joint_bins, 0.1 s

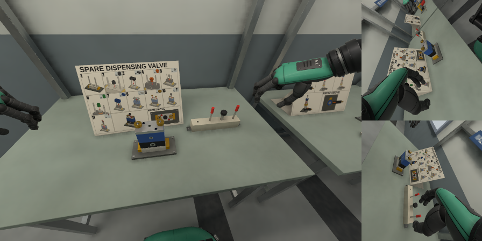R joints 86 100 -58 121 116 -64 -42, 423 -335 243, 25 -8 -96, 52 85 6, 49, tips 16 16 124, 23 80 125, 6 81 125, -10 40 65, -21 39 59. L joints 21 59 26 119 94 -101 -46, 411 350 227, 26 12 -96, -36 93 1, 39, tips 16 -20 124, 24 -74 126, 6 -74 125, -10 -40 66, -22 -39 59. Torso joints 220. Base. Head -8 35. Camera 153 -13 454, 71 -12 -69, -14 -99 2

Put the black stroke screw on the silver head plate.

124 112 128 119 114 128 146 132 127 120 128 128 132 128 128 131 129 128 128 129 128 128 128 128 128 128 128 128 128 128 103 128 128 128 128 128 128 128 128 128 128 128 128 128 128 128 128 128 128 128 128 128
